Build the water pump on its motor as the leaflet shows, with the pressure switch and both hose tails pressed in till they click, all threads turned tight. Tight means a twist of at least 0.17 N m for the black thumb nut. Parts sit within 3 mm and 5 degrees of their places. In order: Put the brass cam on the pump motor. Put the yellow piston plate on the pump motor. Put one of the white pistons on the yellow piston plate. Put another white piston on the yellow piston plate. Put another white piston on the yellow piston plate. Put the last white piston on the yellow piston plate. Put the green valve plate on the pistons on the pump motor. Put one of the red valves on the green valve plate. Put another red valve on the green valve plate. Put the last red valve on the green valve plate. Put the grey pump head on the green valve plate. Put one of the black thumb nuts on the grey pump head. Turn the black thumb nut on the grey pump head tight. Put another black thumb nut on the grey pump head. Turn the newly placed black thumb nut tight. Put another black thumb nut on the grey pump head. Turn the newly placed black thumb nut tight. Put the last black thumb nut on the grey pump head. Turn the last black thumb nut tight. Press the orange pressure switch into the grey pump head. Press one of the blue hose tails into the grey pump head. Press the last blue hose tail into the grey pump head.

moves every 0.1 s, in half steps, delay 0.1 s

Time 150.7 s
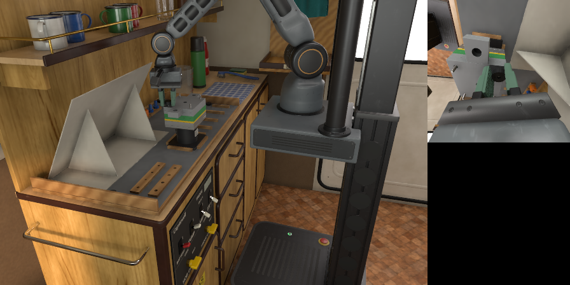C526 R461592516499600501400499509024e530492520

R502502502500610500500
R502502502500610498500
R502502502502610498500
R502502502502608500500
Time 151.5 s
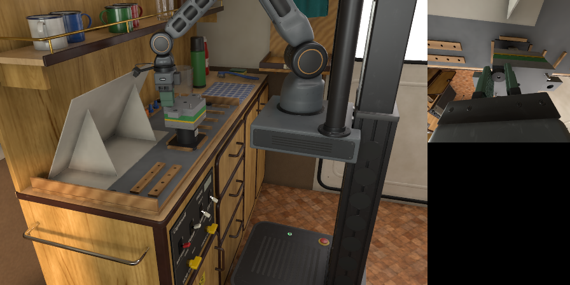C526 R461592516500600500514500599024e529492520

R504502500500610498500
R502502500502610498500
R502502500502608498500
R502502500500608500500
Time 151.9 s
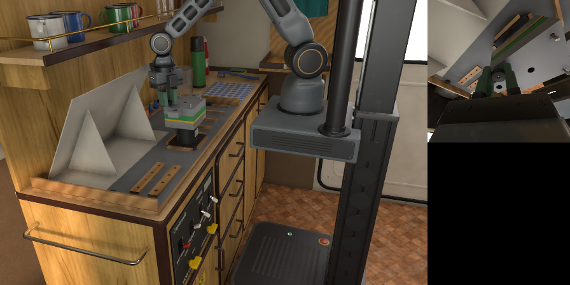C526 R461592516501600500581500558024e529493520

R502502498500610500500
R502502498500610498500
R502502498500610500500
R502502498502610500500
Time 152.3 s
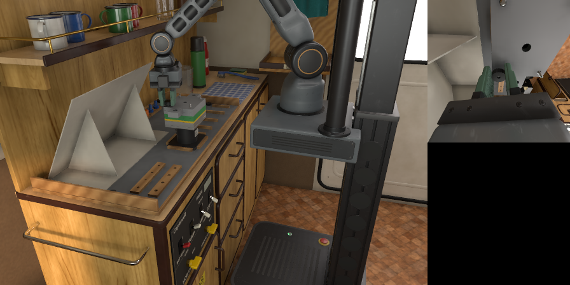C526 R461592516500600499598499481024e529492520

R500502498500602498500
R500502498500564500500
R500502498500524500500
hold
